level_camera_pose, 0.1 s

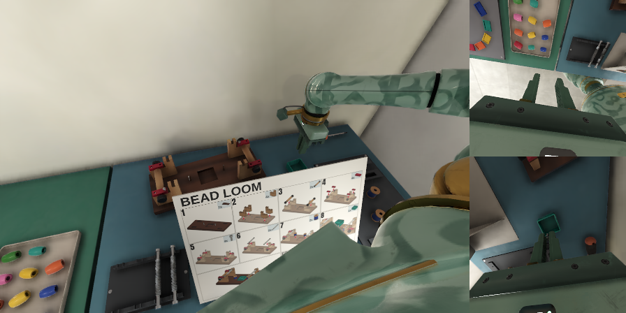R 211 489 437, 0 100 -1, -18 1 98, 8. L -422 298 25, 3 100 -6, 98 -2 18, 32. Base. Head -31 50. Camera 608, 0 77 64, 100 0 0
R553622359500600499482501598008 L394575256503600494598498518032 B500500500 E500500

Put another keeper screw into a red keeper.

R536620357500600499472501596000
